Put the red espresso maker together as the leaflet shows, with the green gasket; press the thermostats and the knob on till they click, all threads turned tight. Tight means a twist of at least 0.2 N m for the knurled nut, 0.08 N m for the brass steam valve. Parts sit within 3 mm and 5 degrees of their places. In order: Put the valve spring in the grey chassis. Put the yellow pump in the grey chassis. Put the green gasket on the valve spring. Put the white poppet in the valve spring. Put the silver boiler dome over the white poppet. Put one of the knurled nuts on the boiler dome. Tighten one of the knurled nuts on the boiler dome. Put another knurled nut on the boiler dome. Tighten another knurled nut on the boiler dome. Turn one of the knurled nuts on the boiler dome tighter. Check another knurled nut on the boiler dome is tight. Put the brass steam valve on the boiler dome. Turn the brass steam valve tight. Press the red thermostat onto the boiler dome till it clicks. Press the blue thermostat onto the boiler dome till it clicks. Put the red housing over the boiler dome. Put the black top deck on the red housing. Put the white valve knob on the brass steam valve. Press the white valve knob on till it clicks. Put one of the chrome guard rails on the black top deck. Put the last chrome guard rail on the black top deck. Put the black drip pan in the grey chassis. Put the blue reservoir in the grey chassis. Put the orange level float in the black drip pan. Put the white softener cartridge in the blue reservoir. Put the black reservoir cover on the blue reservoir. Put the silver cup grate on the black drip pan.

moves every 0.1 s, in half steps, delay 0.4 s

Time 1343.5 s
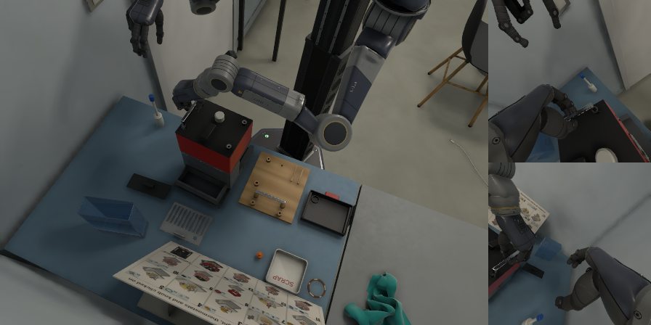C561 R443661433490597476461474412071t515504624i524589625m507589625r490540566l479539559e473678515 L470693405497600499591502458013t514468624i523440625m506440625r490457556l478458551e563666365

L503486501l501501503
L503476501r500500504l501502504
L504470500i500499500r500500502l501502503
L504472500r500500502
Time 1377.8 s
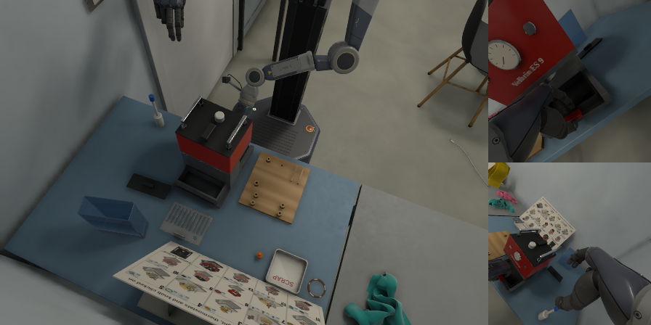C561 R461661451499597474494474404071t515504624i524589625m507589625r490540566l479539559e461678537 L500756421491598483545520587020t514470625i524435625m506435625r489457556l478458551e594690458

Lr500501503l501503504
Lm501500500r500500502l501502505
L501496502497500502500r500499504
L502490503490500506500r500499504
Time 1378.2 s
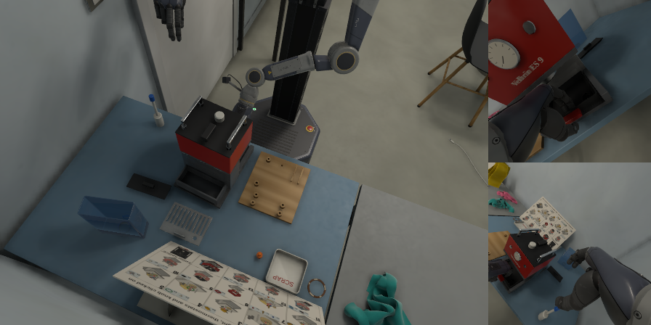C561 R461661451499597474494474404071t515504624i524589625m507589625r490540566l479539559e461678537 L500756421491598483545520587029t514475625i524431625m506431625r490459558l478459553e594690458

L505482504483500510500l500500502
L506478503479500512500r500500501
L507474508477500513500r500501501
L507474512479500512500l501500500
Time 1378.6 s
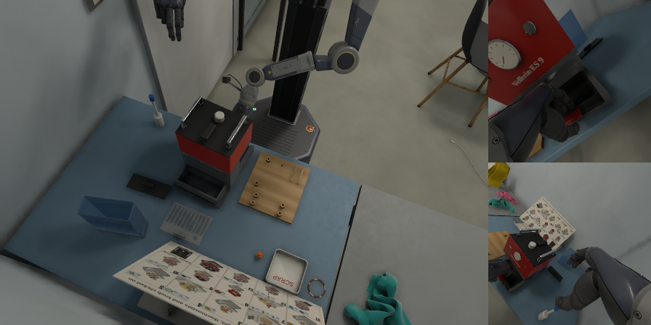C561 R461661451499597474494474404071t515504624i524589625m507589625r490540566l479539559e461678537 L500755421490598480545522586029t515475625i523431625m507431625r490459563l478461558e594690459

L510478517486500508500
L515488522r500501501
L515492526498500501500
L516492528
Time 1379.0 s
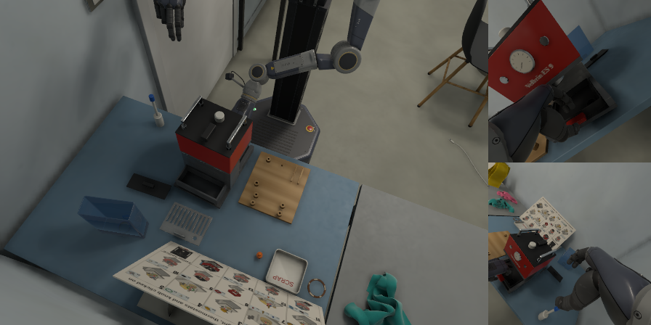C561 R461661451499597474494474404071t515504624i524589625m507589625r490540566l479539559e461678537 L500750422481592465543539582029t515475625i523431625m507431625r490459565l478461560e599693462

L517492525
L513494518
L509496511
hold
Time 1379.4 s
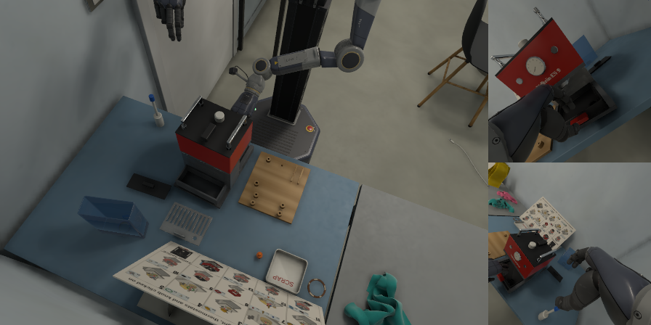C561 R461661451499597474494474404071t515504624i524589625m507589625r490540566l479539559e461678537 L503747427479590461542544580029t515475625i523431625m507431625r490460566l479461560e603695467

hold
hold
L521484488507502501500
L541470475517506502500
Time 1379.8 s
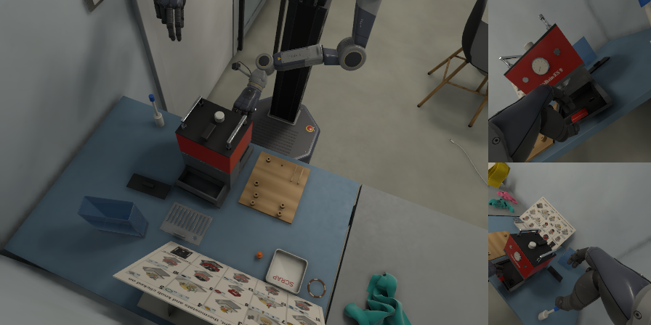C561 R461661451499597474494474404071t515504624i524589625m507589625r490540566l479539559e461678537 L505746430479590461542544580029t515475625i523431625m507431625r490460566l479461560e604696469

L558466460524508502500e549516582
L571468451529508502500e529512592
L577468445529508502500
L578468442529510502500
